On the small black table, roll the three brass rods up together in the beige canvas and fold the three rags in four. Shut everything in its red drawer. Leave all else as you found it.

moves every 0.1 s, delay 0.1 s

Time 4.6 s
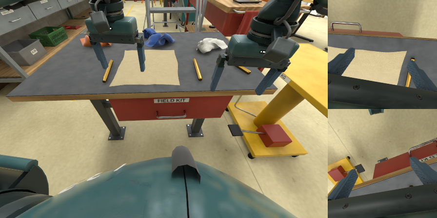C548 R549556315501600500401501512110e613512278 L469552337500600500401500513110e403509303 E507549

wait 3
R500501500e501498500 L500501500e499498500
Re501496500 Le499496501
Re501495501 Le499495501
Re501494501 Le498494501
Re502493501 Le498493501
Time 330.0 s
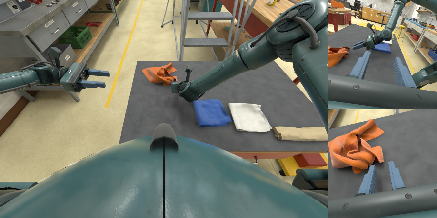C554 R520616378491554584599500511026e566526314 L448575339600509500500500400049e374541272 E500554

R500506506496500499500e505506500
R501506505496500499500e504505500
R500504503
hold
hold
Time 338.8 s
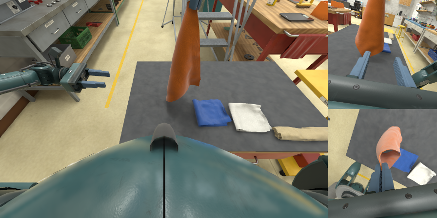C554 R520527350486599500576511564002e578493299 L448576339600509500500500400049e374542272 E500554

hold
hold
hold
hold
hold
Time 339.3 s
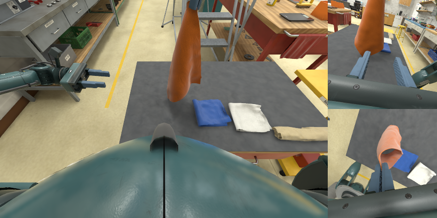C554 R520527350486599500576511564002e578493299 L448576339600509500500500400049e374542272 E500554

hold
hold
hold
hold
hold
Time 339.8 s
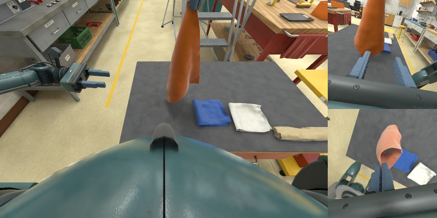C554 R520527350486599500576511564002e578493299 L448576339600509500500500400049e374542272 E500554

hold
hold
hold
hold
hold
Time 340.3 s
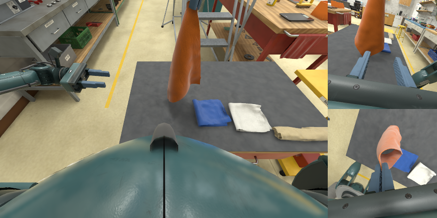C554 R520527350486599500576511564002e578493299 L448576339600509500500500400049e374542272 E500554

hold
hold
hold
hold
hold
hold
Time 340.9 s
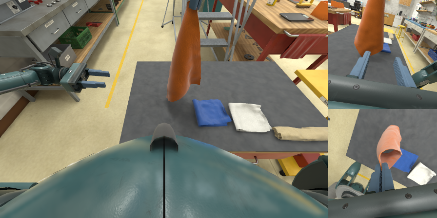C554 R520527350486599500576511564002e578493299 L448576339600509500500500400049e374542272 E500554

hold
hold
hold
hold
hold
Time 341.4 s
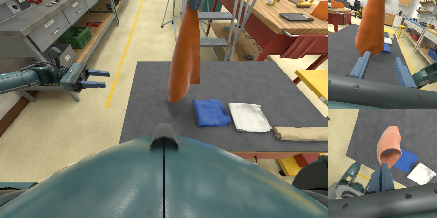C554 R520527350486599500576511564002e578493299 L448576339600509500500500400049e374542272 E500554

hold
hold
hold
hold
hold
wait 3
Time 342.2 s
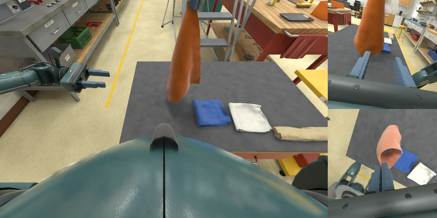C554 R520527350486599500576511564002e578493299 L448576339600509500500500400049e374542272 E500554

hold
hold
hold
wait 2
R500500500500501500500
R499500499498507500500
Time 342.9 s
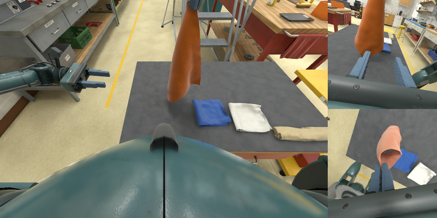C554 R520527350486599500576511564002e578493299 L448576339600509500500500400049e374542272 E500554

R498500498497513501500
R498499498496516501500
R498499498496516501500
R498499498496516501500
R498499498496516500500
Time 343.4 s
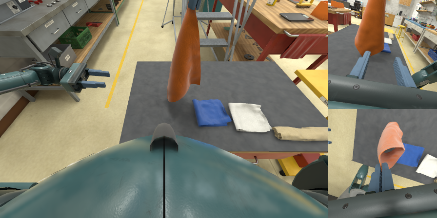C554 R519527349485599498589515542002e578493299 L448576339600509500500500400049e374542272 E500554

R498499499496516500500
R498499498496516501500
R498499498496516501500
R499500498496517500500
R498500498496517500500
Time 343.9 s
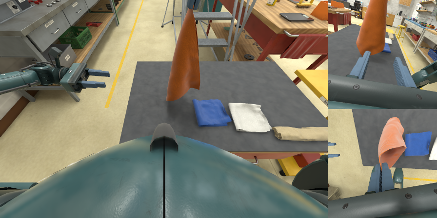C554 R518526349483598496597518516002e578492298 L448576339600509500500500400049e374542272 E500554

R498499498495516500500
R498499498495516500500e497495497
R498499498496516500500
R498499498496516500500
R498500498495516500500
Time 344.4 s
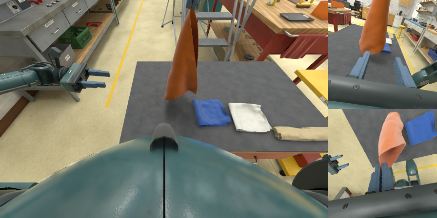C554 R517526347481598493597518484002e577490297 L448576339600509500500500400049e374542272 E500554

R498499499495516500500
R498499498496516499500
R498499498496516499500
R498499498495515500500
R498499498495516500500
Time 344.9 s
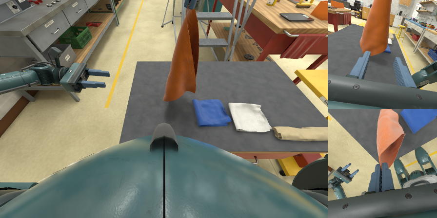C554 R516525346479597491586514451002e576488297 L448576339600509500500500400049e374542272 E500554

R498500498495516499500
R498500498495516499500
R498499498495516499500
R498499498495516499500
R498499498494516499500
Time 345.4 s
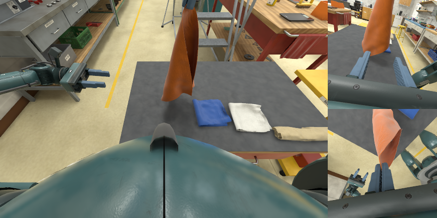C554 R515525345477597489568507427002e575487296 L448576339600509500500500400049e374541272 E500554

R499499499494516499500
R498499498495515499500
R498499498495515499500
R498500498495516499500
R498500499494516499500
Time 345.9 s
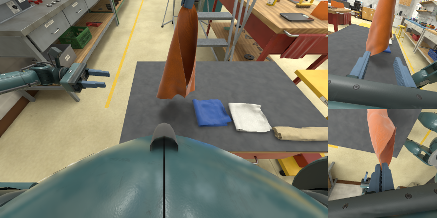C554 R514525344476596486546499411002e575486295 L448576339600509500500500400049e374542272 E500554

R498499498494516499500e496495496
R498499498494516498500
R498499498495515498500
R498499498494516499500
R499499498495515499500
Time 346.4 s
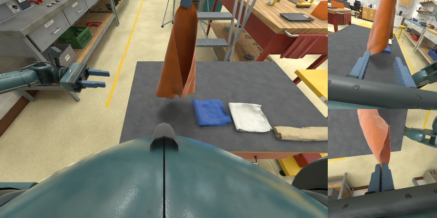C554 R513524343473595484514487402002e573484294 L448575339600509500500500400049e374541272 E500554

R499500499497509499500
hold
R500500500
hold
hold
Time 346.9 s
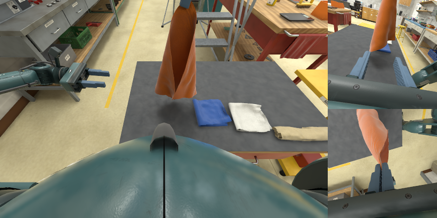C554 R513524343473595483503484401002e573484293 L448575339600509500500500400049e374541272 E500554

hold
hold
hold
hold
hold
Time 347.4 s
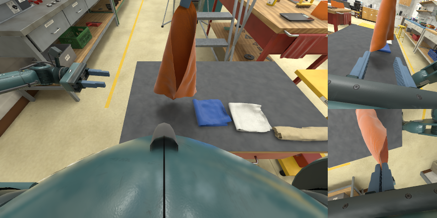C554 R513524343473595483503484401002e573484293 L448575339600509500500500400049e374541272 E500554

hold
hold
hold
hold
hold
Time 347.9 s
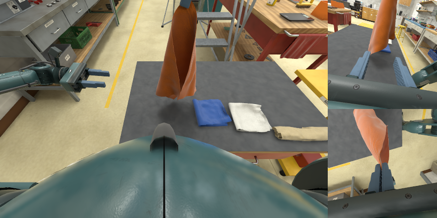C554 R513524343473595483503484401002e573484293 L448575339600509500500500400049e374541272 E500554

hold
hold
hold
hold
hold
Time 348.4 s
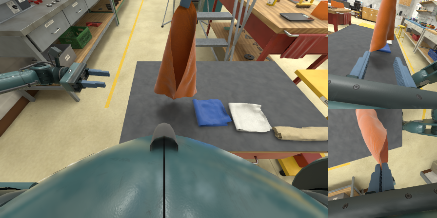C554 R513524343473595483503484401002e573484293 L448575339600509500500500400049e374541272 E500554

hold
hold
hold
hold
hold
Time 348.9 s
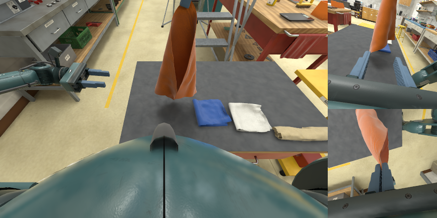C554 R513524343473595483503484401002e573484293 L448575339600509500500500400049e374541272 E500554

hold
hold
hold
hold
hold
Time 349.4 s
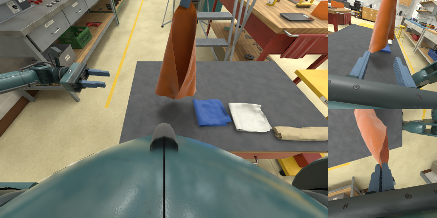C554 R513524343473595483503484401002e573484293 L448575339600509500500500400049e374541272 E500554

hold
hold
hold
hold
hold
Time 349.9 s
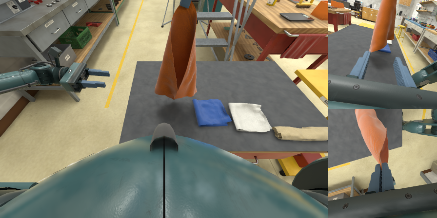C554 R513524343473595483503484401002e573484293 L448575339600509500500500400049e374541272 E500554

hold
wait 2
R500500504500502499500 L510497499500494500500
R500500509501505499500 L519494498500489501497
R500501510502505499500 L523493498500488502500
R501501510502505500500 L523493498500488501500
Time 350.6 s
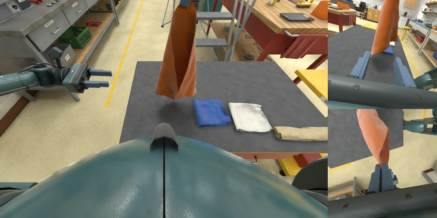C554 R513524345473595485499485401002e571484294 L453574338599510510510500401046e372541268 E500554

R501500511502505500500 L523493498500487501500
R501500511502505499500 L522493498500487501496
R500500510502505499500 L522493498500488501500e498497495
R500500510502505499500 L522493498500488501500
R501500510502505499500 L523492499500487502500
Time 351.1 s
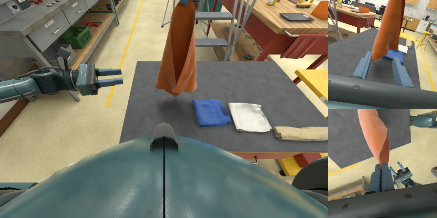C554 R513524351473596491490488401002e569484295 L466570337594512532533500405042e370540263 E500554

R501500511502505499500 L523493499499487502497
R501501511502505499500 L521494500499489501500
R500501511502506500500 L519494502500490501500
R500500510502505500500 L518494503500490501500
R501500510502505499500 L519494503499490501500
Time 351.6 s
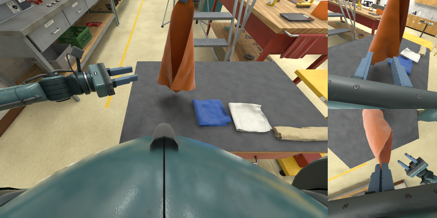C554 R513524356473596497481492402002e568485295 L476567337585515550550500414039e371544265 E500554

R501500510502505499500 L518493503499490500500
R501500510502505499500 L518493504500490500497e513527514
R501500511502505499500 L518493504500490501500e515525517
R500501511502505499500 L518493503500490501500
R500501510502505500500 L518493503500490501500
